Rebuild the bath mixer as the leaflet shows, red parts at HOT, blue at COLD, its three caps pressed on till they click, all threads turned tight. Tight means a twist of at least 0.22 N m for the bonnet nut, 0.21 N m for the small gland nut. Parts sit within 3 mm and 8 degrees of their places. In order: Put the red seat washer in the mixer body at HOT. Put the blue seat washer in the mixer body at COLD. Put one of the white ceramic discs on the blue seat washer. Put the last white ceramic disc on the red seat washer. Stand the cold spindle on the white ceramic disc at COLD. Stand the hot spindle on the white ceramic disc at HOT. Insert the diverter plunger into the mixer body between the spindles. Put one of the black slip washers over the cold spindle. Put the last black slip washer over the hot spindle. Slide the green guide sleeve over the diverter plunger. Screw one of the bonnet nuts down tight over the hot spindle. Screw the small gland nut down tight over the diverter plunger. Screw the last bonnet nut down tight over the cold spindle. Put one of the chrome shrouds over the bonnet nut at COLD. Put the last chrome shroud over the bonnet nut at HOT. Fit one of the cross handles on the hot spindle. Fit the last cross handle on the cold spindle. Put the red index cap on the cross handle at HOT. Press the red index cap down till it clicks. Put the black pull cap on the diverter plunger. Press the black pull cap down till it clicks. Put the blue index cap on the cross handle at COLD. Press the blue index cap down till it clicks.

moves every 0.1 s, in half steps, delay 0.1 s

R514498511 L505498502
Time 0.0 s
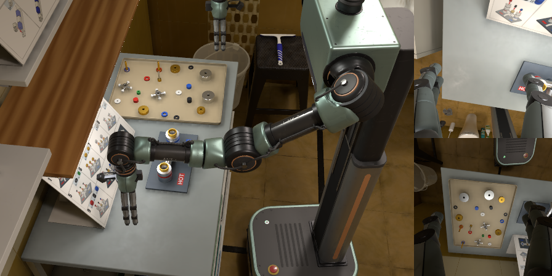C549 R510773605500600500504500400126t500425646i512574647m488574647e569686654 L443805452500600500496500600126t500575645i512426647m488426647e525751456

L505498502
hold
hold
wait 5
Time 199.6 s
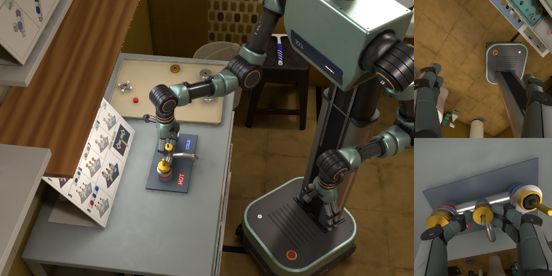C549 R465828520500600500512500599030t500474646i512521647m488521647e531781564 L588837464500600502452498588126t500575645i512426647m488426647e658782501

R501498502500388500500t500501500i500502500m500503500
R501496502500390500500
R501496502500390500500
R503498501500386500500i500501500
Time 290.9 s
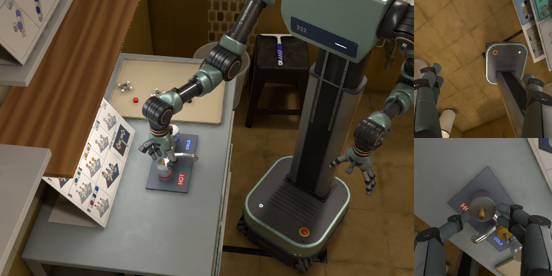C549 R462820502500600500428500569044t500469645i512531646m488531646e513770563 L620837494499600502425498566126t500575645i512426647m488426647e673782553

R468462580498504499500t500498500
R461478597500506500500
R459490600501508498500
R461498601501508498500
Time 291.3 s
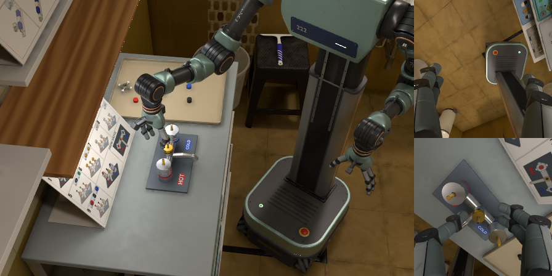C549 R455813519499600499431500572047t500467645i512532647m488531647e508773575 L620837494499600502425498566126t500575645i512426647m488426647e673782553

R463502597500508500500
R462506599502508501500
R461510597500508500500
R460512598500508500500
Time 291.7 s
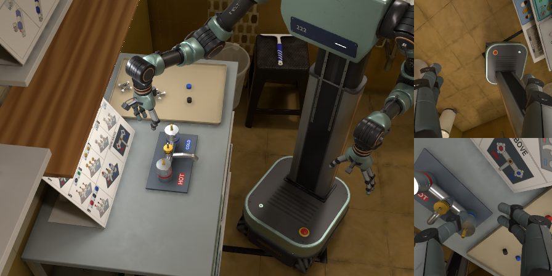C549 R446814540500600500435500576047t500467645i512532647m488531647e500773595 L620837494499600502425498566126t500575645i512426647m488426647e673782553

R463512597500508500500
R462514599500508500500
R463516595500508500500
R462516599500508500500
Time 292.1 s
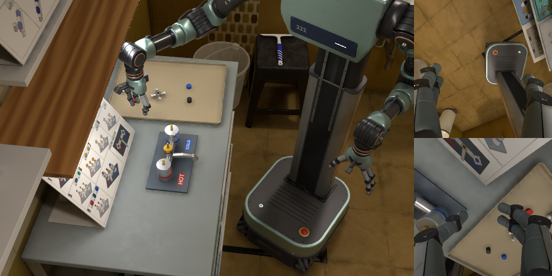C549 R437817561500600499440501580048t500467645i512532647m488531647e495767615 L620837494499600502425498566126t500575645i512426647m488426647e673782553

R463518597500508500500
R461520597500508500500
R463520597500510500500
R463520595501508503500
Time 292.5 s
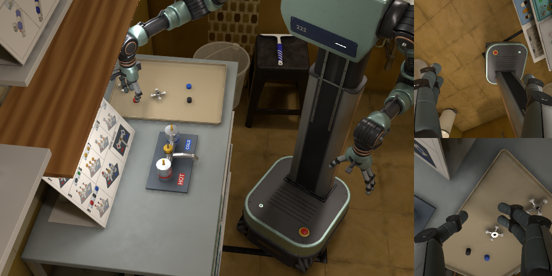C549 R427823585500600499446501584048t500467645i512532647m488531647e491756633 L620837494499600502425498566126t500575645i512426647m488426647e673782552

R464524593501508503500
R463528595500508500500
R467528590500508500500
R470528581499508502500
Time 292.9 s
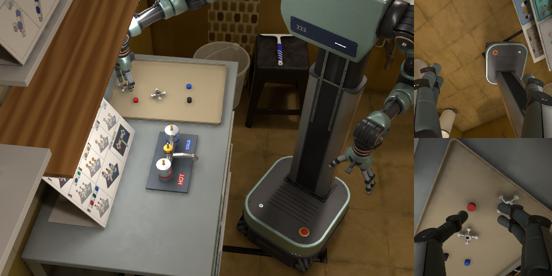C549 R420828603500600499450501587048t500467645i512532647m488531647e490751637 L620837494499600502425498566126t500575645i512426647m488426647e673782552

R475530564501508503500
R485528541502506501500
R493522523502506501500
R499510510
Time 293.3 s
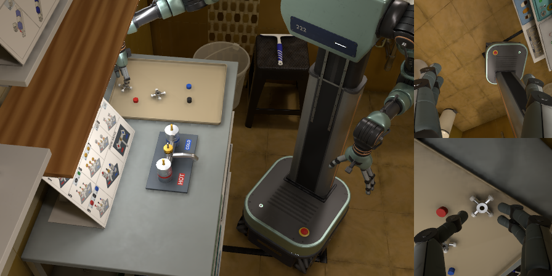C549 R415835615500600499455501589048t500467645i512532647m488531647e489752634 L620837494499600502425498566126t500575645i512426647m488426647e673782552

R503502503
hold
hold
hold
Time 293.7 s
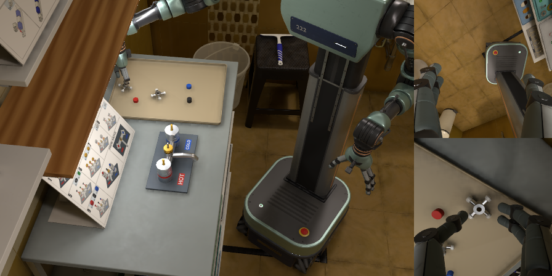C549 R415836616500600500456500590048t500467645i512532647m488531647e489753633 L620837494499600502425498566126t500575645i512426647m488426647e673782552

hold
hold
R503496499
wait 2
R502496501
hold
R502500501t500501500i500499500m500499500
R504508499t500507499i500495499m500495499
R504518499t500502500i500499500m500499500
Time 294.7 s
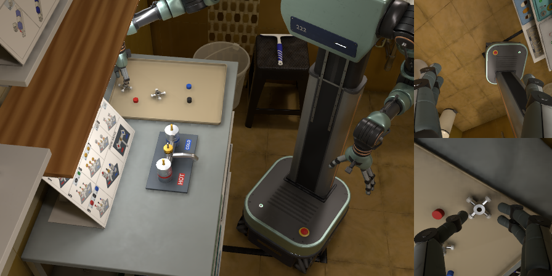C549 R415836616500600500456500590047t500467645i512532647m488531647e489753633 L620837494499600502425498566126t500575645i512426647m488426647e673782552

R503524499t500507499i500494499m500494499
R503524497t500499500i500501500m500501500
R504518499t500505500i500496500m500496500
R504512501t500498501i500501501m500501501
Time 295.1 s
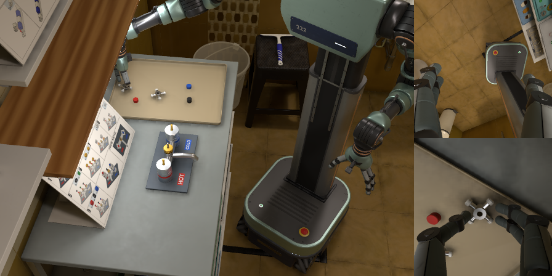C549 R415841615500600500456500590038t500472645i512527646m488527646e489755629 L620837494499600502425498566126t500575645i512426647m488426647e673782552

R502506501
R502502501
Ri500501500
R502498501
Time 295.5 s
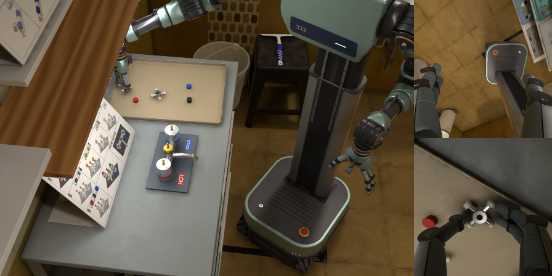C549 R415843615500600500456500590040t500471646i512528647m488528647e489756627 L620837494499600502425498566126t500575645i512426647m488426647e673782552

hold
hold
Rt500505500i500495500m500495500
hold
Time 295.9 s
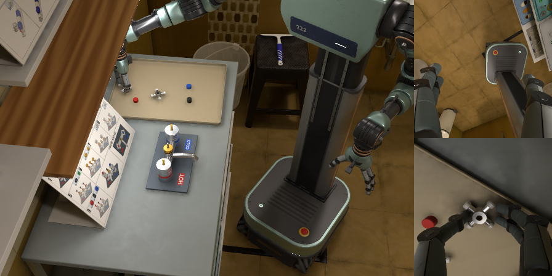C549 R415843615500600500456500590039t500472646i512528647m488527647e489756627 L620837494499600502425498566126t500575645i512426647m488426647e673782552

Rt500505500i500495500m500494500
Ri500495500m500494500
Ri500499499m500499499
Rt500508497i500495498m500496498
Rt500514495i500491497m500492497
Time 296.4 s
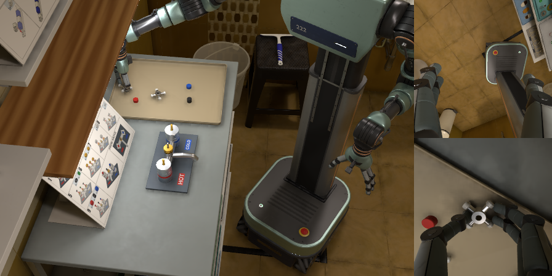C549 R415843616500600500456500590032t500474646i512524647m488523647e489756627 L620837494499600502425498566126t500575645i512426647m488426647e673782552

Rt500517494i500488497m500489497
Rt500515495m500489497
Ri500487497
Ri500487496
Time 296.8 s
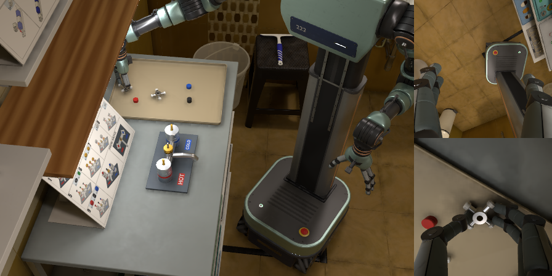C549 R415844615500600500456500590029t500477645i512524647m488522646e489756627 L620837494499600502425498566126t500575645i512426647m488426647e673782552

hold
hold
R502488501
R503478497
R510466482
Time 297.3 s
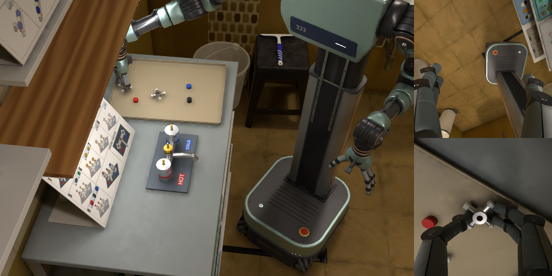C549 R415843616500600500456500590029t500477645i512524646m488522646e489756627 L620837494499600502425498566126t500575645i512426647m488426647e673782552

R518460464
R531458436
R538460414498498499500
R544464403498496499500
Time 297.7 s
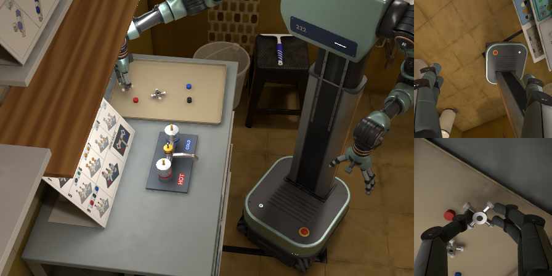C549 R419834605499600500456500590029t500477645i512524646m488522646e491755634 L620837494499600502425498566126t500575645i512426647m488426647e673782552

R543466400500494500500
R543466400500494500500
R543468400499496497500
R545470399499496497500
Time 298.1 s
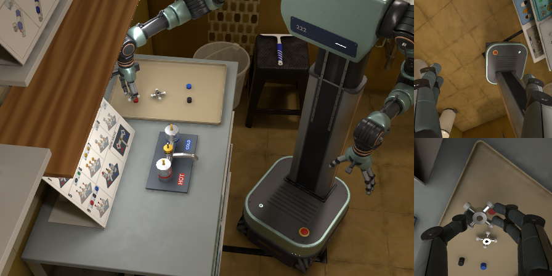C549 R427828586499600500452500588029t500477645i512524646m488522646e492758631 L620837494499600502425498566126t500575645i512426647m488426647e673782552

R544470401500494500500
R543470400500494500500
R542472400500496500500
R546474397500496500500
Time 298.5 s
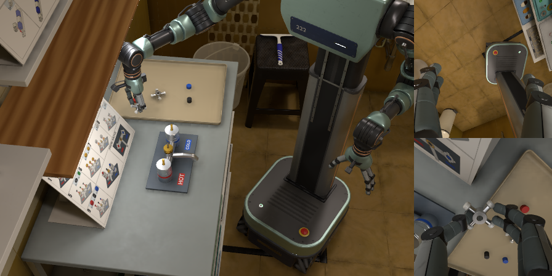C549 R436822564500600500449500586029t500477645i512524646m488522646e495767618 L620837494499600502425498566126t500575645i512426647m488426647e673782553

R545474399500494500500
R544474401498494499500
R544476401498494499500
R545476399500494500500
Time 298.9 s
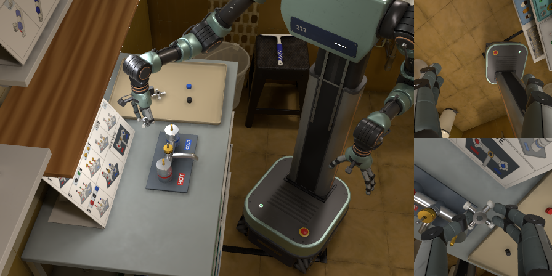C549 R446817539500600499446501584029t500477645i512524646m488522646e501773594 L620837494499600502425498566126t500575645i512426647m488426647e673782553

R544478396
R543482400500496500500
R543484400499494502500
R539490410499494502500
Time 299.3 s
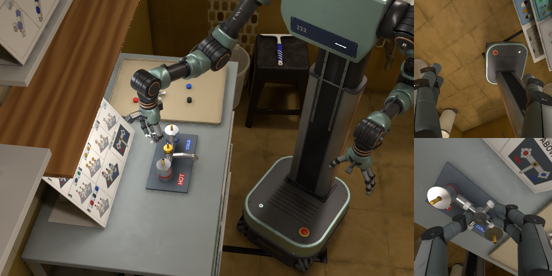C549 R454813520500600500443500582029t500477645i512524646m488522646e506773577 L620837494499600502425498566126t500575645i512426647m488426647e673782553

R534498427498494499500
R523506453498496499500
R513512473
R506508489500498500500
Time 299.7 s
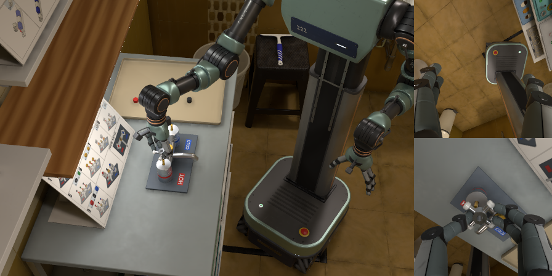C549 R461813503500600500440500580029t500477645i512524646m488522646e511769564 L620837494499600502425498566126t500575645i512426647m488426647e673782553

R503502499
hold
hold
hold
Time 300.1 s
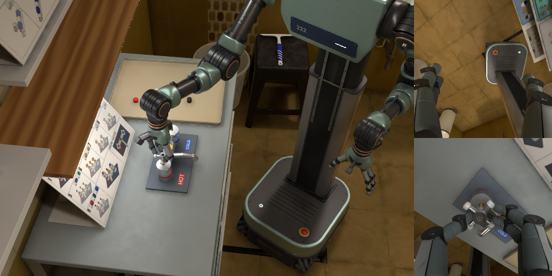C549 R462814502500600500439500579029t500477645i512524646m488522646e512769562 L620837494499600502425498566126t500575645i512426647m488426647e673782553

hold
hold
R501498504
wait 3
R500500500499504502500
R498504499499506502500
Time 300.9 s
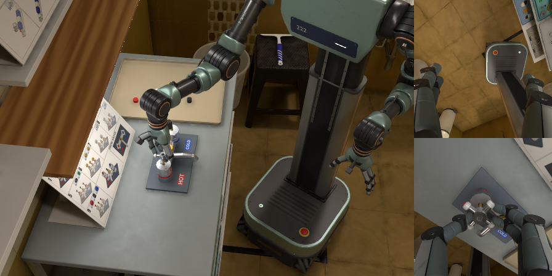C549 R462815502500600500439500579029t500477645i512524646m488522646e512769563 L620837494499600502425498566126t500575645i512426647m488426647e673782553

R500506500500504500500
R499506502
R501506503
R501504503
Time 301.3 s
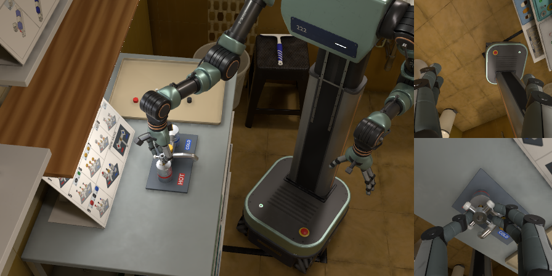C549 R461816502500600500441500581029t500477645i512524646m488522646e512769563 L620837494499600502425498566126t500575645i512426647m488426647e673782553

hold
hold
hold
R502506501
R502516501
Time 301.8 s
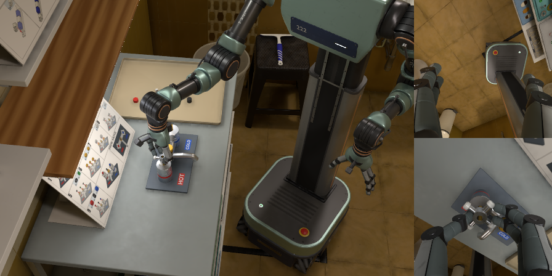C549 R461817502500600500441500581029t500477645i512524646m488522646e512769563 L620837494499600502425498566126t500575645i512426647m488426647e673782553

R501520503
R501520503
R501516503
R501508503
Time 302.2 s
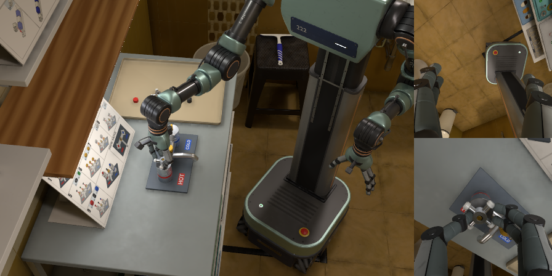C549 R461822502500600500441500581029t500477645i512524646m488522646e512769563 L620837494499600502425498566126t500575645i512426647m488426647e673782553

hold
hold
Rt500510497i500490497m500492498
Rt500503499i500497499m500497499
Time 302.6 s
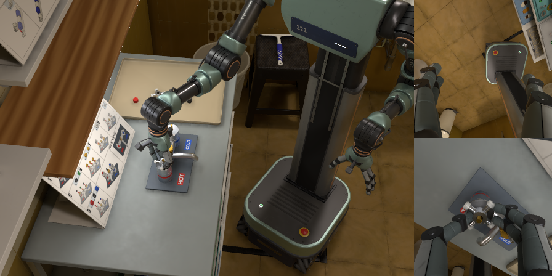C549 R461823502500600500441500581029t500477645i512524646m488522646e512769563 L620837494499600502425498566126t500575645i512426647m488426647e673782553

Rt500499500i500501500m500501500
Rt500498500i500502500m500502500
Rt500497500i500503500m500504500
R502500501t500497500i500503500m500504500
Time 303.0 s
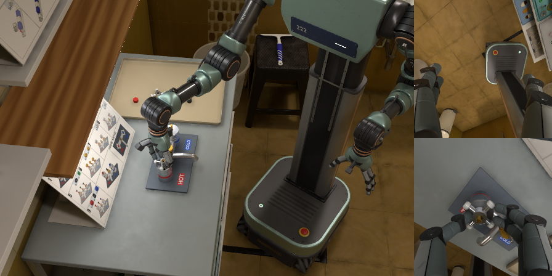C549 R461823502500600500441500581034t500474645i512526647m488524646e512769563 L620837494499600502425498566126t500575645i512426647m488426647e673782553

hold
Rt500498500m500502500
hold
Rm500501500
Rt500499500
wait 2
R501482503
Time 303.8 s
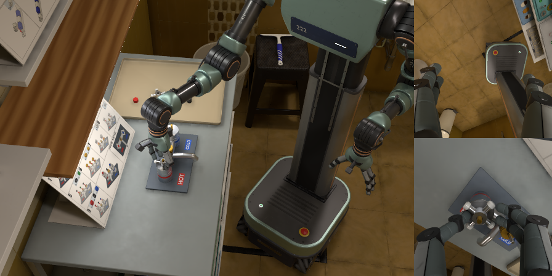C549 R461823502500600500441500581040t500471645i512528647m488528646e512769563 L620837494499600502425498566126t500575645i512426647m488426647e673782553

R501466504
R499454516
R498450533
R494464565500496500500
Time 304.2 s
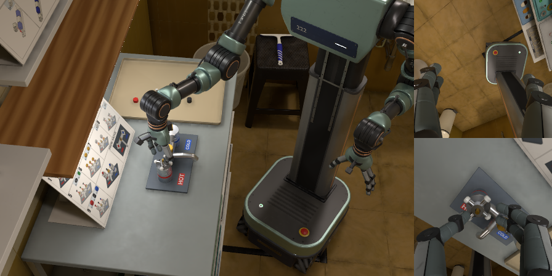C549 R461814505499600499441500581040t500471645i512528647m488528646e511770566 L620837494499600502425498566126t500575645i512426647m488426647e673782553

R490486591500494500500
R488502603500490500500
R489510608501488498500
R488516603501488498500
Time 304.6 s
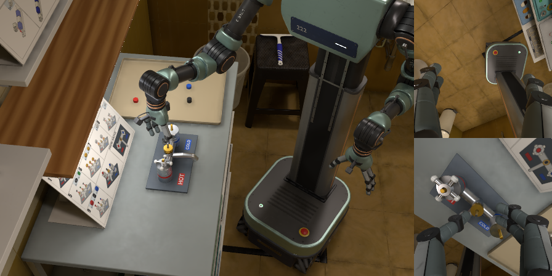C549 R458814526500600499436500577040t500471645i512528647m488528646e508777585 L620837494499600502425498566126t500575645i512426647m488426647e673782553

R488518603500486500500
R489520601500486500500
R490520604500488500500
R490522604500488500500
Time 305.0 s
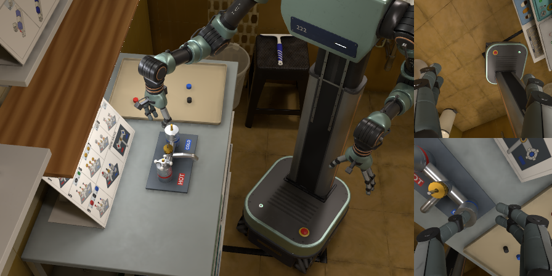C549 R455818548500600499429500570040t500471645i512528647m488528646e504776610 L620837494499600502425498566126t500575645i512426647m488426647e673782553

R489522601500486500500
R489524601501486498500
R489524599501488498500
R491524600500488500500
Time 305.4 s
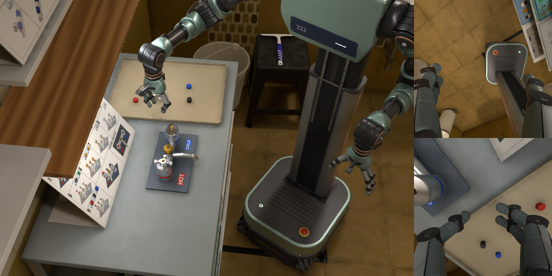C549 R453824570500600499422501562040t500471645i512528647m488528646e499764635 L620837494499600502425498566126t500575645i512426647m488426647e673782552

R491526600499486502500
R490526598500486500500
R490528598500488500500
R492526584500488500500
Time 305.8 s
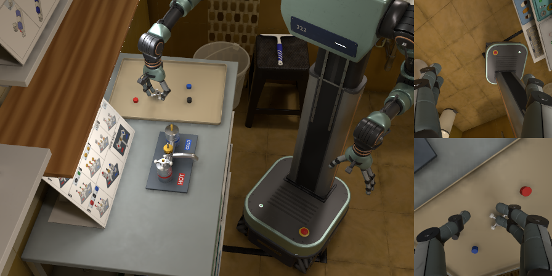C549 R450829589500600499417500555040t500471645i512528647m488528646e496748648 L620837494499600502425498566126t500575645i512426647m488426647e673782552

R493524567500488500500
R495520547500488500500
R498514531500492500500
R500506515502496501500
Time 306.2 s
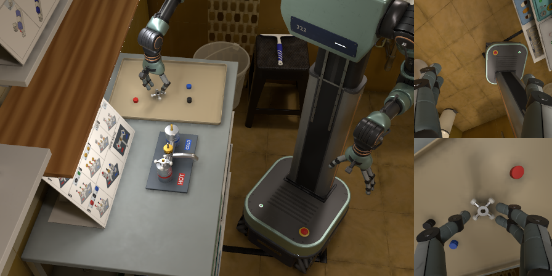C549 R449835602500600499412501548040t500471645i512528647m488528646e493734654 L620837494499600502425498566126t500575645i512426647m488426647e673782552

hold
hold
R503498499
hold
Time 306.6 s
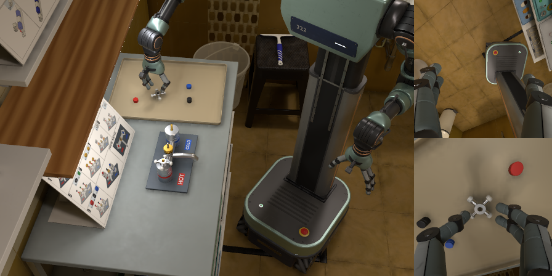C549 R449836604500600500412500547040t500471645i512528647m488528646e493734654 L620837494499600502425498566126t500575645i512426647m488426647e673782553

hold
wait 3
R505496497
hold
R503498499
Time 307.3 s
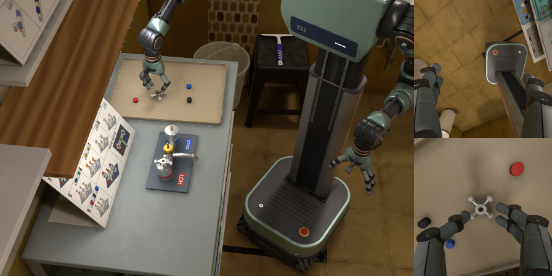C549 R449836603500600500412500547040t500471645i512528647m488528646e493734654 L620837494499600502425498566126t500575645i512426647m488426647e673782553

hold
hold
L502498501
Re508506501 L502492501e500492500
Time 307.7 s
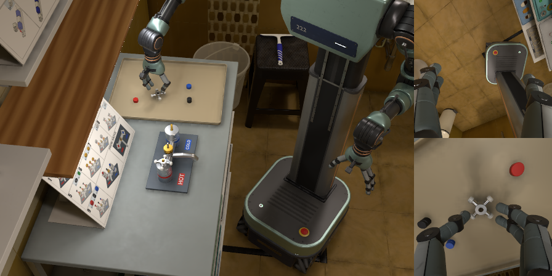C549 R449836603500600500412500547040t500471645i512528647m488528646e493735654 L620837494499600502425498566126t500575645i512426647m488426647e673782553

Re516516501 L503482499e500482500
R502500501e522522497 L503476499e501474498
Re527524494 L504470499e500470500
Re526518490 L504466501e499466502
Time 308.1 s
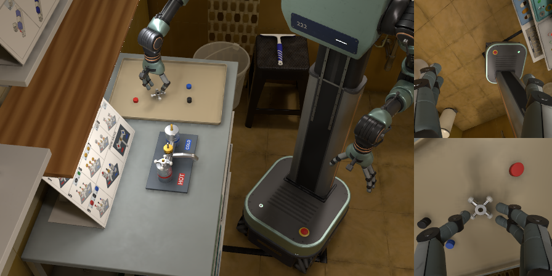C549 R449836603500600500412500547040t500471645i512528647m488528646e496738654 L620833494499600502425498566126t500575645i512426647m488426647e673779552

Re525514487 L502464501e500462500
Re524510485 L503462499e500460500
R503498499e522504484 L503462499e500460500
Re518500483 L502464501e500464500
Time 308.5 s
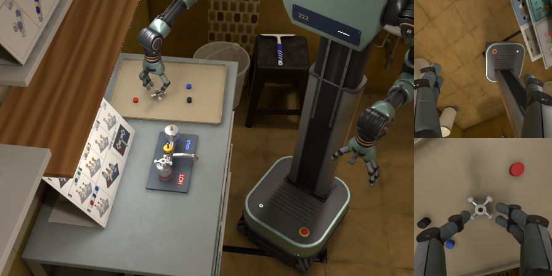C549 R449836603500600500412500547040t500471645i512528647m488528646e501741651 L620825494499600502425498566126t500575645i512426647m488426647e673771552

Re515500486 L502472501e500470500
R502496501e509496490 L502476501e500476500
Re506496494 L503484499e500484500
L503492499
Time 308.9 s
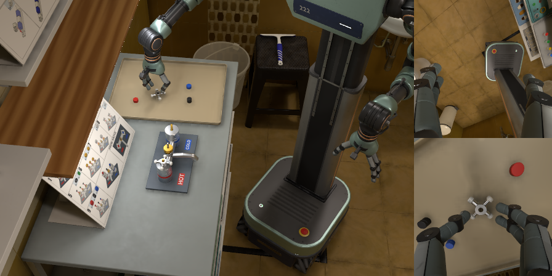C549 R449836603500600500412500547040t500471645i512528647m488528646e504741647 L620819494499600502425498566126t500575645i512426647m488426647e673764553

hold
hold
hold
R504504501
R504514501
